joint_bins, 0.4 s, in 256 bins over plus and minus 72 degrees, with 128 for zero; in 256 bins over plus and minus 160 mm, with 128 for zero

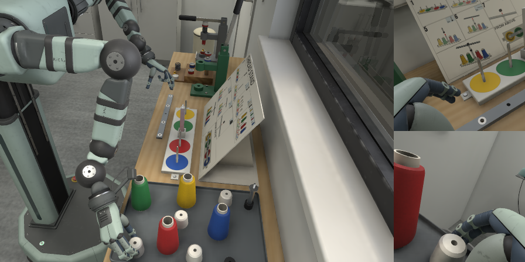R joints 96 -3 -19 116 40 47 118, 427 -443 787, 53 -8 -84, 17 -97 19, 30, tips 13 19 104, 20 62 105, 5 61 105, -8 34 52. L joints 122 87 18 134 3 20 -65, 381 223 840, 6 -50 -86, -100 1 -7, 81, tips 13 11 103, 20 -89 104, 5 -89 105, -8 -34 56. Torso joints 716. Base. Camera 558 -787 1430, -1 78 -62, 100 6 7

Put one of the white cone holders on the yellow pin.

133 127 127 133 127 129 126 50 128 128 128 128 128 128 128 128 128 128 128 126 128 128 128 128 128 128 128 255 128 128 128 128 128 128 128 128 128 128 128 128 128 128 128 128
